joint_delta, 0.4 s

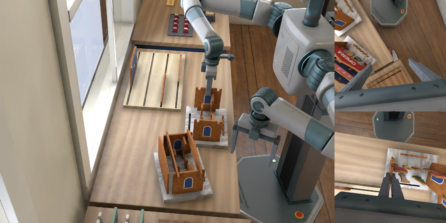R joints 95 29 -102 131 -94 80 -65, 427 -84 142, 0 0 -100, 23 97 0, 7. L joints 100 84 -86 130 -80 100 -79, 399 446 257, 0 0 -100, -81 58 0, 128. Torso joints 723. Base. Camera 878 1407 1343, -13 -75 -65, -99 15 3

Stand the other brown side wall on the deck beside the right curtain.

R487498492498482496503493 B500500500
